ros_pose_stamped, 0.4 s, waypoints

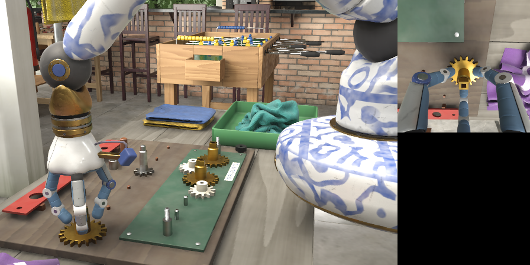R 527 229 51, -1 -1 -100, 48 88 -1, 39, tips 0 -27 146, 24 14 146, -24 14 146. Base. Camera 170 784 397, 26 -92 -30, -96 -27 0
pose: {position: {x: 0.5268, y: 0.2290, z: 0.0514}, orientation: {x: -0.247, y: -0.969, z: 0.004, w: 0.005}}
gripper: {position: 0.0392}
thumb: {thumb_x: 0.0000, thumb_y: -0.0275, thumb_z: 0.1461}
index: {index_x: 0.0238, index_y: 0.0141, index_z: 0.1464}
middle: {middle_x: -0.0240, middle_y: 0.0138, middle_z: 0.1462}
base: {forward: 0.0000, left: 0.0000, turn_left: 0.000}

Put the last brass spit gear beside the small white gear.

pose: {position: {x: 0.5271, y: 0.2291, z: 0.0506}, orientation: {x: -0.247, y: -0.969, z: 0.004, w: 0.005}}
gripper: {position: 0.0305}
thumb: {thumb_x: 0.0000, thumb_y: -0.0235, thumb_z: 0.1461}
index: {index_x: 0.0198, index_y: 0.0111, index_z: 0.1464}
middle: {middle_x: -0.0200, middle_y: 0.0118, middle_z: 0.1462}
